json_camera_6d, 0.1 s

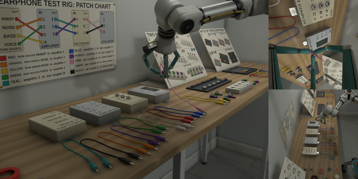R 101 -43 1048, -3 70 71, -8 -71 70, 11, tips 0 -15 166, 9 4 166, -10 5 166. Base. Camera 318, 0 -97 -25
{"arm": {"position": [0.101, -0.043, 1.048], "rotation": [-0.996, 0.032, -0.078, -0.077, -0.711, 0.699], "gripper": 0.011, "thumb": [0.000, -0.015, 0.166], "index": [0.009, 0.004, 0.166], "middle": [-0.010, 0.005, 0.166]}, "base": [0.000, 0.000, 0.000]}

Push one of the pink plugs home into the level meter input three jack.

{"arm": {"position": [0.060, -0.029, 1.089], "rotation": [-0.996, 0.023, -0.089, -0.075, -0.758, 0.648], "gripper": 0.000, "thumb": [0.000, -0.008, 0.162], "index": [-0.004, -0.001, 0.159], "middle": [0.004, -0.001, 0.159]}, "base": [0.000, 0.000, 0.000]}
